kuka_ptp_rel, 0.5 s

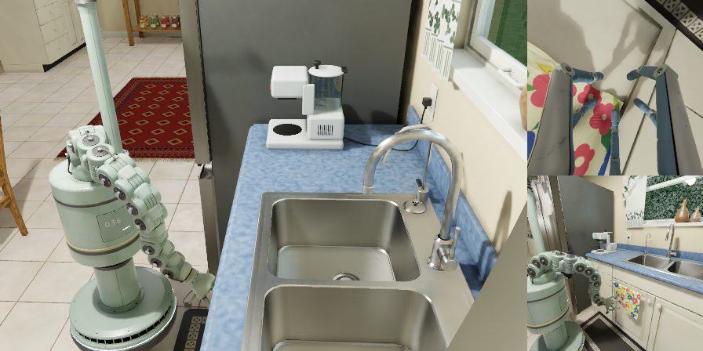R joints 15 35 -15 22 -17 -19 -85, 550 219 463, 59 51 -63, -48 85 24, 73, tips 0 -45 191, 43 -14 191, 26 36 191, -22 31 190, -41 -13 191. Torso joints 10. Camera 1551 -505 1707, -66 56 -49, 66 75 -2

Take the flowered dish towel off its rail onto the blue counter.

PTP_REL {A1 2.10, A2 -0.10, A3 0.06, A4 -0.39, A5 -5.16, A6 0.83, A7 0.47}
GRIP(65.1)
SET_thumb({thumb_x 0.0, thumb_y 5.0, thumb_z 0.0})
SET_index({index_x -4.4, index_y 0.5, index_z 0.0})
SET_middle({middle_x -3.4, middle_y -4.7, middle_z 0.2})
SET_ring({ring_x 7.7, ring_y -11.1, ring_z -1.1})
SET_little({little_x 8.2, little_y 3.4, little_z 0.1})
